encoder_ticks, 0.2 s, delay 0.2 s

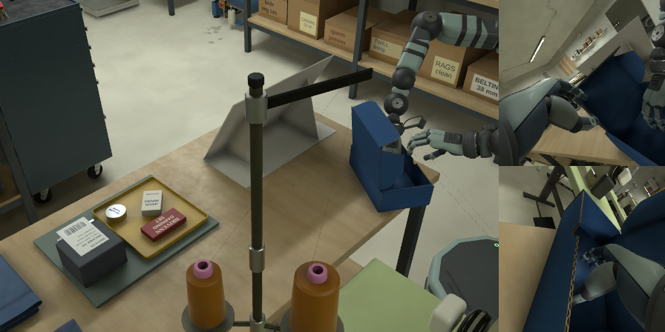R joints 98 26 62 89 27 -8 -89, 524 -20 833, 1 2 -100, 38 92 2, 76, tips 12 -5 104, 17 80 106, 3 88 105, -10 83 102. L joints 140 48 24 123 -10 19 -55, 534 129 1020, 38 -42 -82, -78 33 -53, 35, tips 12 -16 105, 18 -63 105, 3 -63 105, -10 -64 102. Torso joints 693. Base. Camera 1115 1117 1808, -12 -78 -61, -99 16 -1
3160,2340,2757,3064,2360,1953,1039,76,12,-5,104,17,80,106,3,88,105,-10,83,102,3637,2594,2318,3447,1934,2261,1424,35,12,-16,105,18,-63,105,3,-63,105,-10,-64,102,693,0,0,2048

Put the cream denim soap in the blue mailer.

3172,2347,2752,3079,2369,1951,1047,56,13,10,106,17,75,107,3,84,106,-10,83,102,3754,2563,2279,3517,2075,2280,1488,41,12,-12,105,18,-67,105,3,-67,105,-10,-68,102,692,0,0,2048
